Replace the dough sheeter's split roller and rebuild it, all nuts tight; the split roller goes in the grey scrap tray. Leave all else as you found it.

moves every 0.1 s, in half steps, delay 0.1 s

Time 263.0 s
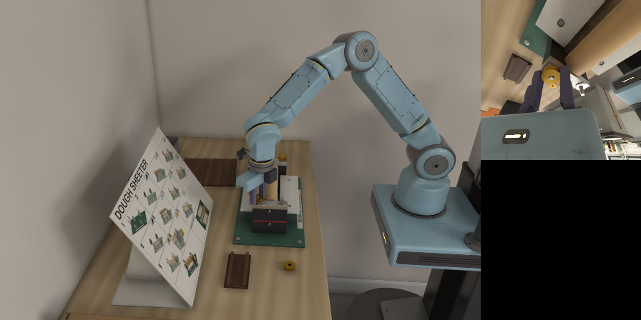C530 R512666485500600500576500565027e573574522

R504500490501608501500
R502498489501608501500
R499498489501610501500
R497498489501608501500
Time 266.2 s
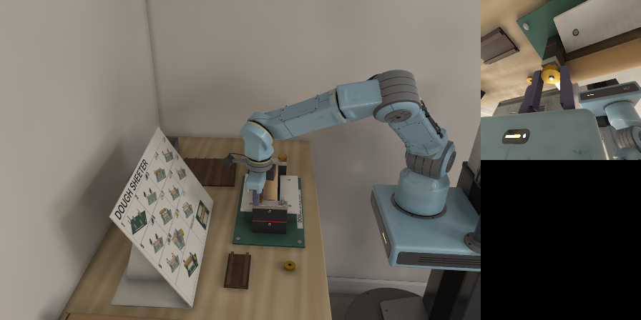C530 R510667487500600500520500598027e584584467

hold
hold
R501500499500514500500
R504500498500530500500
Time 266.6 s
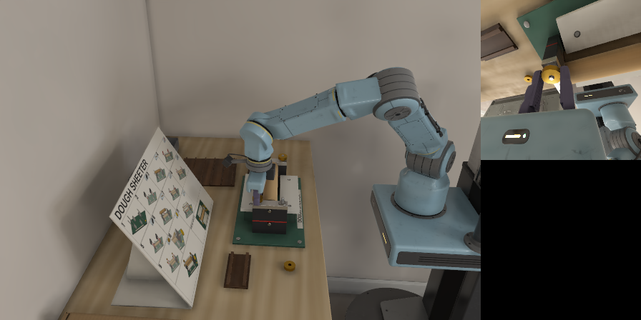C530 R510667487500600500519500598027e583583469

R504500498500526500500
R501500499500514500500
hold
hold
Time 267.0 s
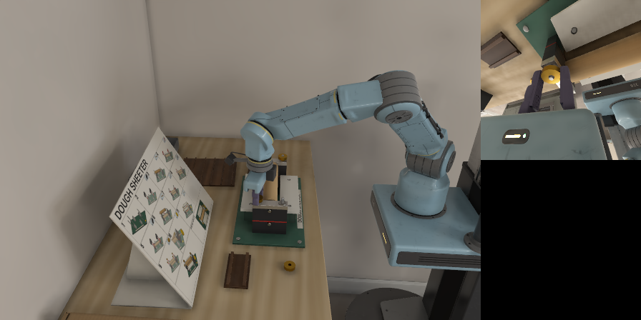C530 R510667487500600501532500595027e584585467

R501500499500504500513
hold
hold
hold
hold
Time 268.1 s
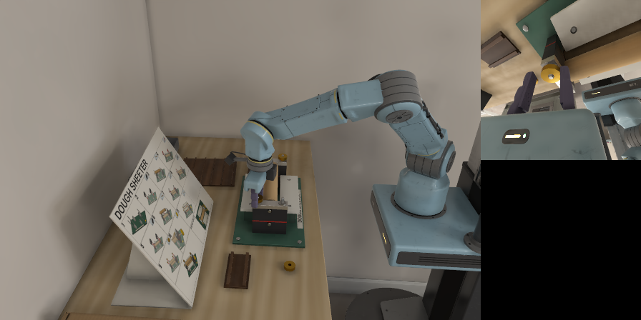C530 R510665487500600501526499597040e585583468

R500470473499400499500
R506484449500390500500
R515494433500390500500
R522500425500392500500
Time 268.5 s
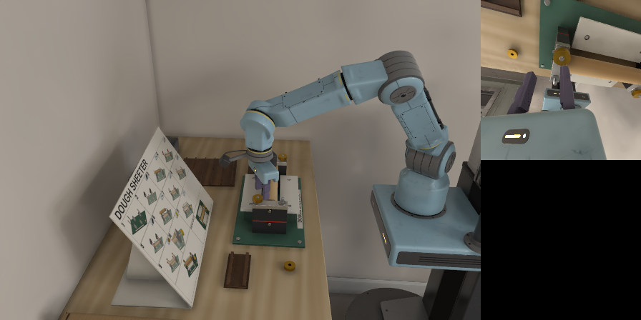C530 R510657481500600500455500589040e587576476

R525502422500390500500
R528500422500392500500
R529502421501392499500
R531508422501390499500
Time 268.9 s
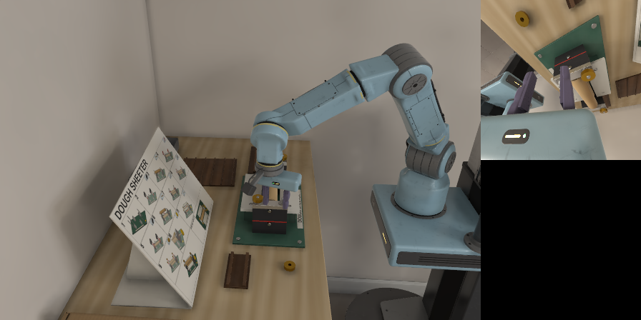C530 R516657464500600500404500527040e590573478

R532516426500390500500
R531526442500394500500
R532538450500392500500
R525550463501392499500
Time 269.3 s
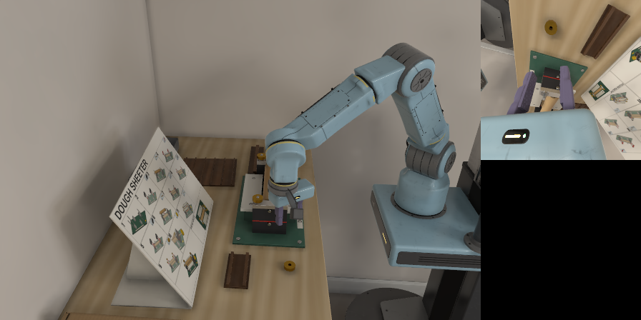C530 R523661448499600501416500446040e591573478

R524564473501390499500
R521574486500392497500
R518580495500392497500
R514578502500398500500
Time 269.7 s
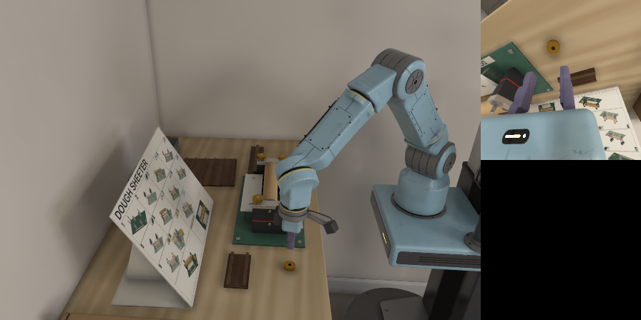C530 R529674442500600501484501401040e585576478

R516570504500410500500
R509542502500446500500
R503514500500482500500
hold
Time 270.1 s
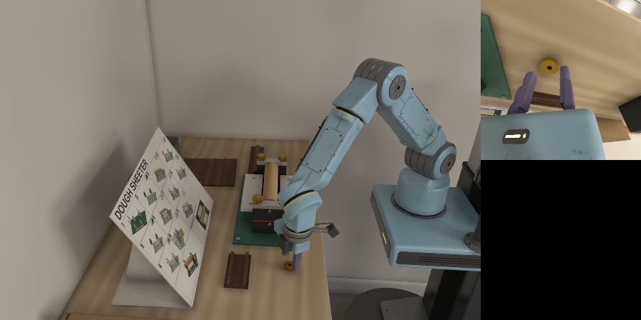C530 R531688443500600500544500410040e578580480

hold
R499518501
R496536502500500500500
R496532502
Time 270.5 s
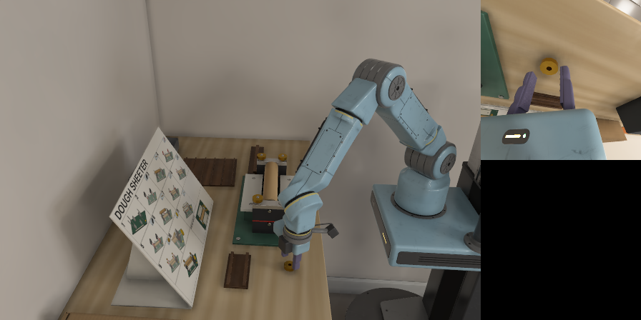C530 R531690443500600500545500411040e578581479

R497512500500500500479
R499502504
R496500507
R496500507
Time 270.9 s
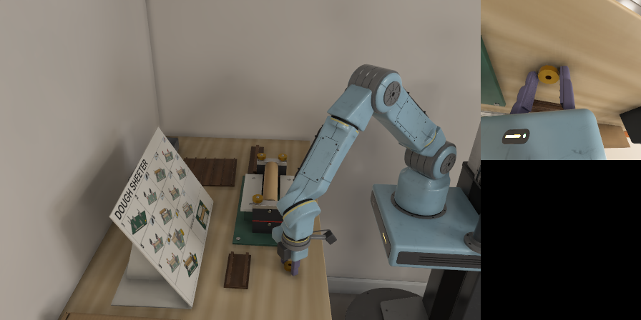C530 R531694443500600500546500411032e576584478

hold
hold
hold
R500498500500500500490
hold
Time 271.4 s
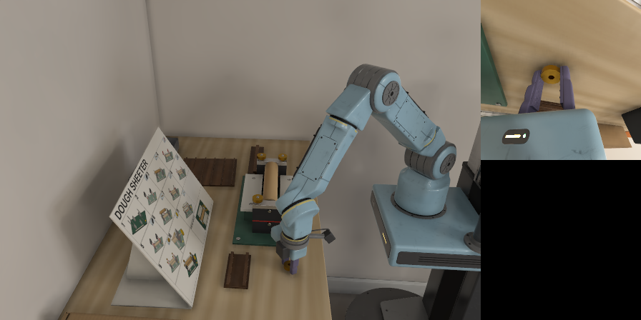C530 R530694444500600500546500411027e575584479

R500500500
hold
hold
R503470500500482500500
R504436501500462500500
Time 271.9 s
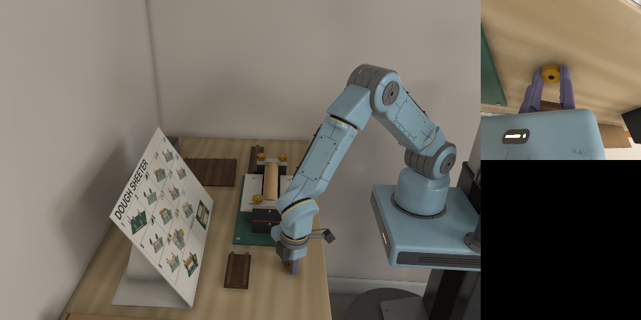C530 R530694444500600500547500412027e575584479

R506408505500446500500
R506396508500434497500
R505394515500422497500
R504400525500414500500
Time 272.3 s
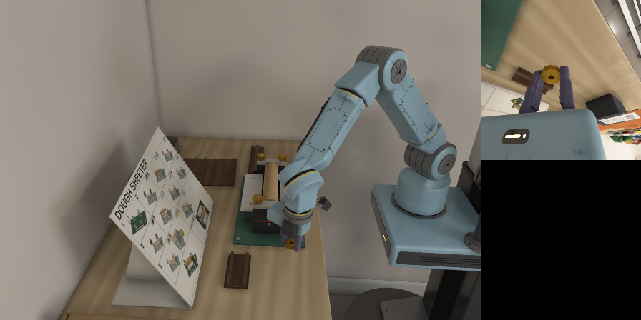C530 R531673445500600500581500441027e581575488

R502424537500412500500
R499446548501410499500
R497466554500414497500
R496476561500410497500
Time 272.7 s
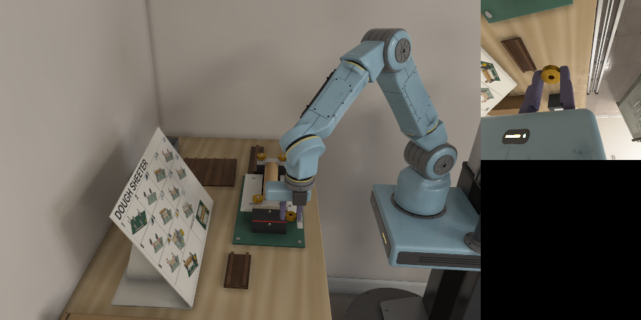C530 R531658454500600500600500504027e586567500

R494486565501410499500
R490494564500412500500
R489498566499412499500
R487500567500412497500
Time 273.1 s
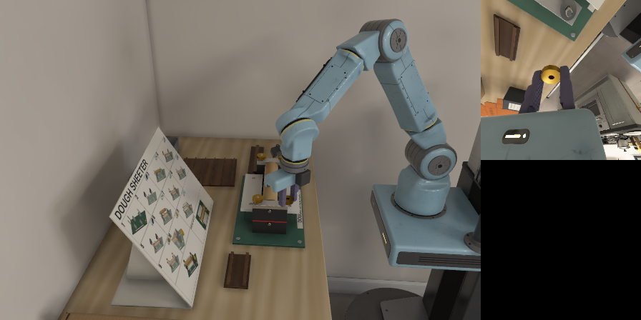C530 R530655468500600500575500566027e587565512

R487502564501412499500
R486504560501412499500
R487520547500412497500
R487536532500418497500
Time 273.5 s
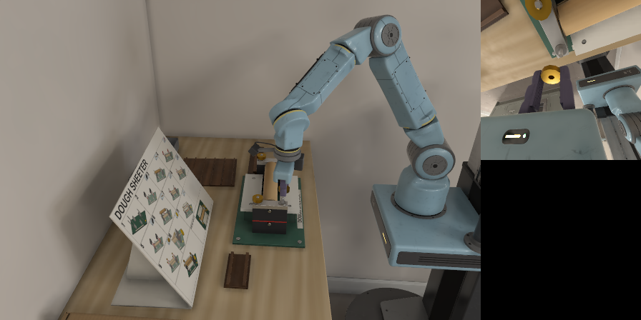C530 R527655482500600500516500599027e586565522

R492528515500448500500
R499510504500482500500
hold
R499500499500500500500
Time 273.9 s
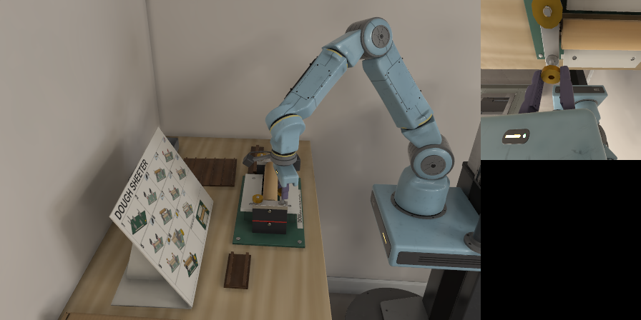C530 R526660485500600500485500599027e583567527

hold
hold
R500502500
R501506501
R503510500
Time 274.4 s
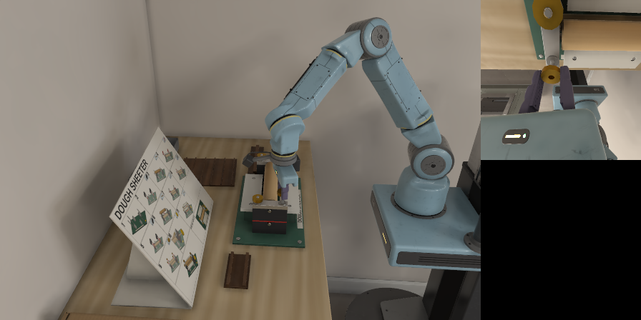C530 R525661485500600500485500599027e582567527

R500510500
R500510500
R500512500
R500512500
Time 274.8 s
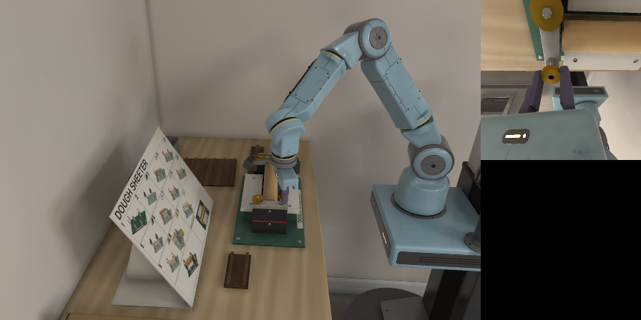C530 R526663485500600500485500599027e581568527

R500510500
R500510500
R500510500
hold
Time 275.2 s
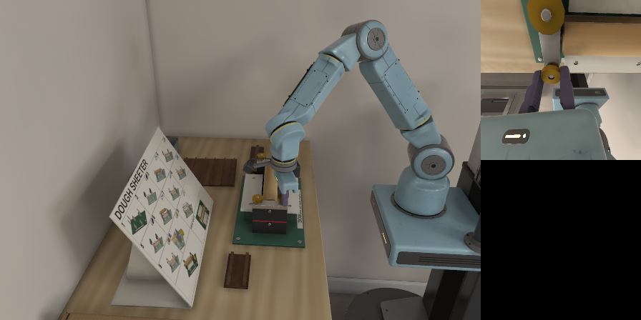C530 R526665485500600500485500599027e580569527

hold
R504502501500544500500
R508500500500590503500
R510500498500606503500
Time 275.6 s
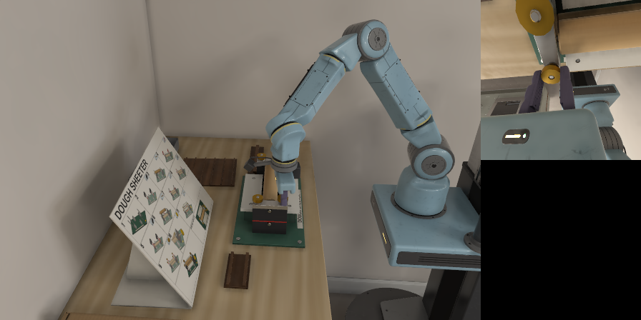C530 R527665485500600500508500600027e581569526

R510500495500604503500
R508500494500608503500
R507500493500606503500
R505500491500608503500
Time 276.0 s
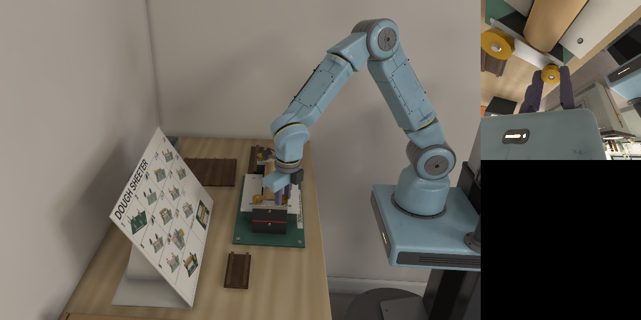C530 R529666484501600500577500564027e584566519

R501500490500608503500
R499500489500608503500
R497498489500610503500
R495498490500612503500
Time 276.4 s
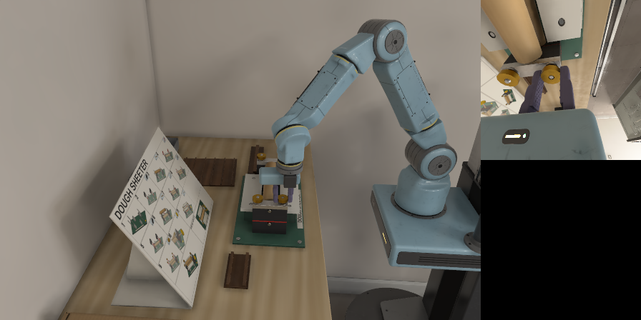C530 R529666481501600499599499487027e587565513

R491498492503612503500
R490498493503612503500
R488498495503610503500
R489498498501612501500
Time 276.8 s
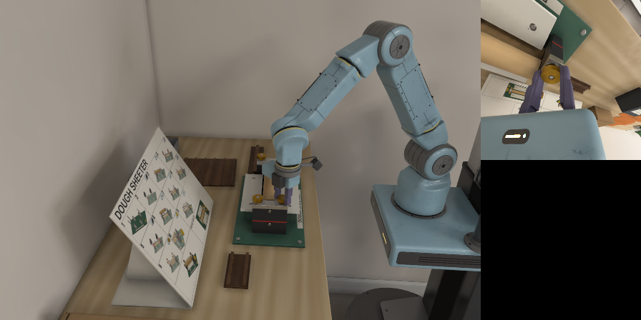C530 R528666479501600499556499417027e588565506

R487498499501614501500
R487498502501610501500
R487498505501612501500
R488498508501612501500e507506463
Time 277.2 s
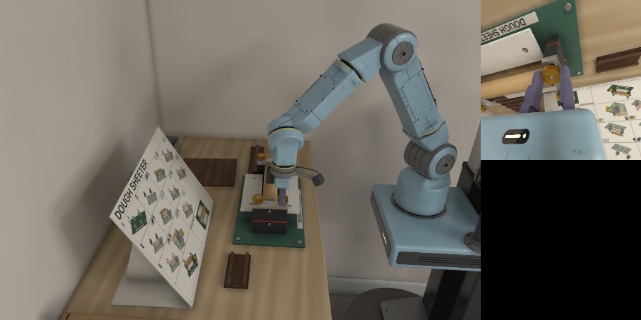C530 R525666478500600499474499403027e588566500

R491498510503610500500
R492498512503610500500
R495498512503610500500
R496498513500610500500
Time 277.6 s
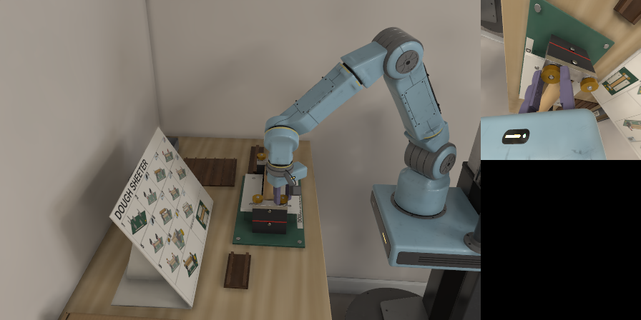C530 R523666480500600500410500455027e590567492

R499498513500612500500
R502498513501614499500
R505498513500610500500
R506498511500612500500
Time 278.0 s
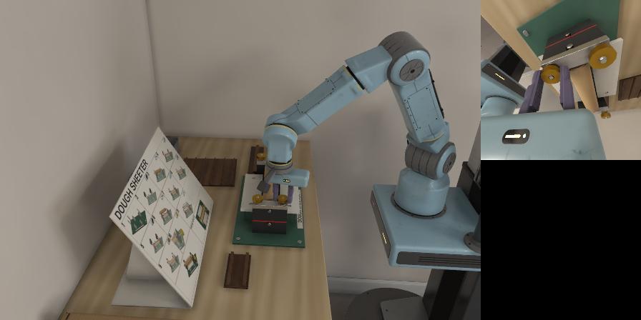C530 R523666483500600500408500538027e591569486

R509498508500612500500
R510498507500610500500
R510498504499612499500
R511498499499610499500
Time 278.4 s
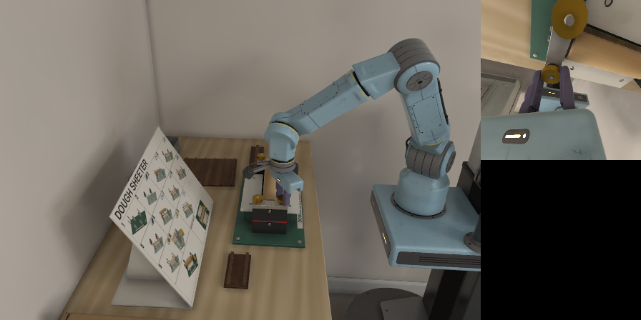C530 R525666485500600500468500595027e594571478

R511498499500610500500
R508498497500582500500
R503496497500538500500
hold
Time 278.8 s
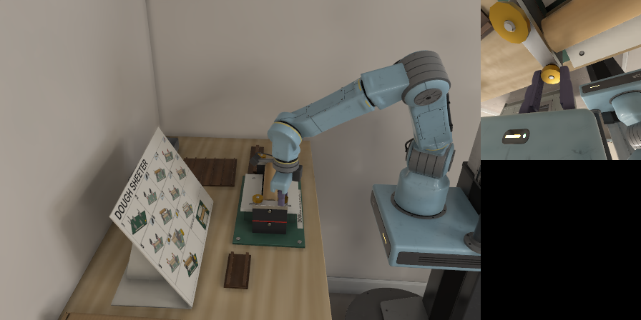C530 R527666485500600500534500594027e597575468

R499496499500500500500
R499496499500500500511
R500496503e500502497
R500496506e500504494
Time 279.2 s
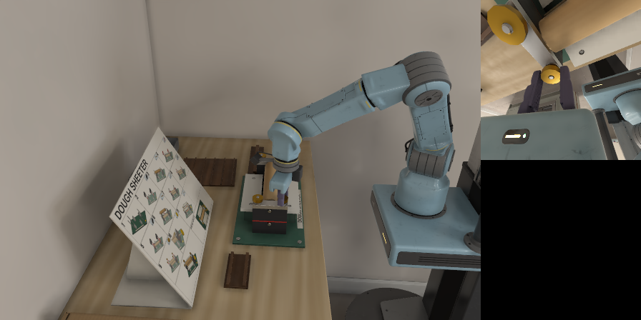C530 R527666485500600500536500593032e597575468

R498500509500466500500e493496510
R489502506500418500500
R483500504500390500500
R483500498500384500500
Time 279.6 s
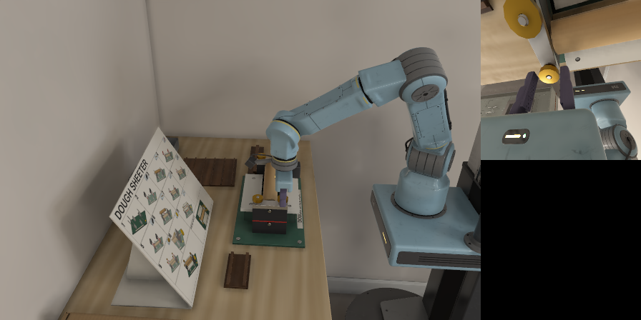C530 R526666486500600500496500600038e596573471

R484500494500384500500
R485500489500384500500
R488500486500382500500
R491500483500382500500
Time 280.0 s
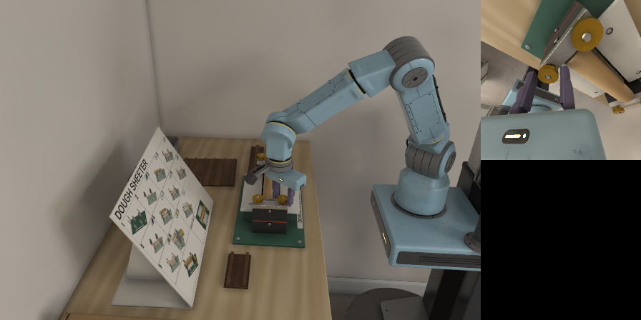C530 R522666485500600500420500560038e592570481

R494500483500384500500
R498500482500382500500
R503498481500382500500
R506500484500384500500
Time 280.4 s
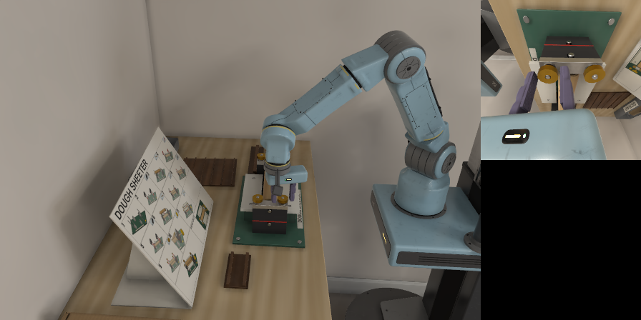C530 R521666481500600500403500474038e590568488

R511502485501382499500
R514500488501384499500
R517498491500384500500
R518500495500382500500
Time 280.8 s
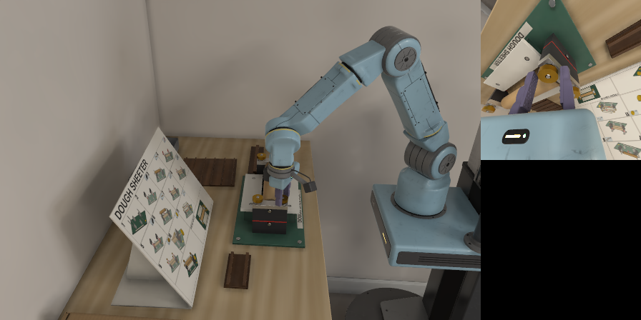C530 R524666477500600500460500408038e589567495

R518502501501384499500
R519500503501386499500
R517500508499390499500
R515500511499388499500
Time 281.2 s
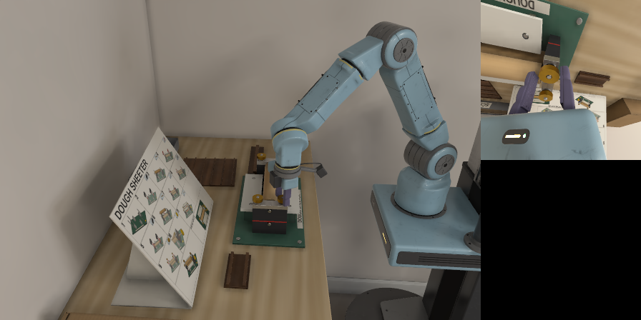C530 R528666478500600500545500411038e589565502

R510500512500392500500
R509500514500392500500
R506500517501390499500
R502502518501394499500
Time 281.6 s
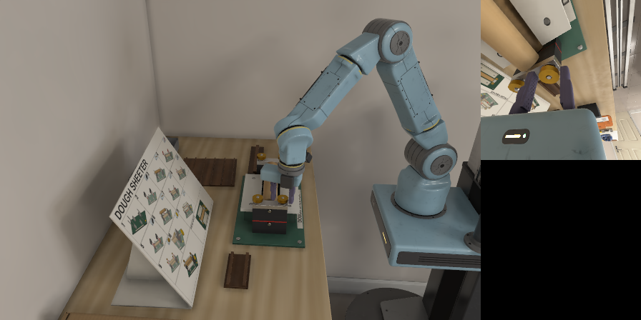C530 R530666481500600500596500473038e589564509

R499502516500394500500
R495500517499392499500
R492500517500392497500
R488500513501394499500
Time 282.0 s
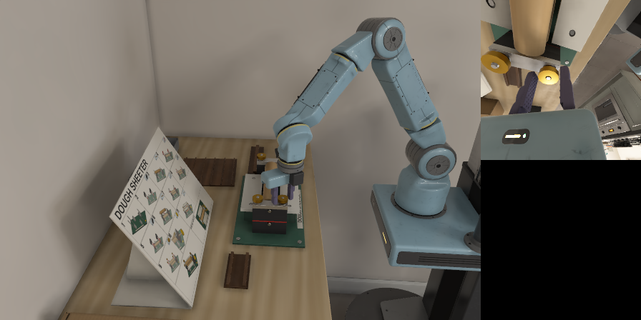C530 R530666484500600500585500552038e587564516

R486500509500394500481
R489500503499420499500
R494502497499468499500
R501500493500522500500
